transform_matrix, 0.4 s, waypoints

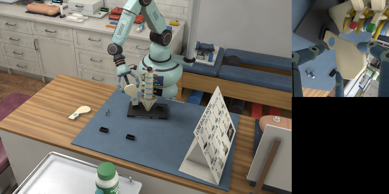R 485 -15 157, 39 56 -73, 72 31 62, 75, tips 0 -43 145, 41 21 145, -42 21 145. Base. Camera 1744 541 1054, -77 -28 -57, -36 93 3
matrix: -0.574 0.720 0.389 0.485 0.766 0.306 0.565 -0.015 0.287 0.623 -0.728 0.157; gripper: 0.075; thumb: 0.000 -0.043 0.145; index: 0.041 0.021 0.145; middle: -0.042 0.021 0.145
base: 0.000 0.000 0.000

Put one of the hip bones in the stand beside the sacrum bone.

matrix: -0.578 0.735 0.355 0.488 0.759 0.323 0.566 -0.008 0.301 0.597 -0.744 0.155; gripper: 0.060; thumb: 0.000 -0.042 0.145; index: -0.002 0.017 0.130; middle: 0.003 0.015 0.129
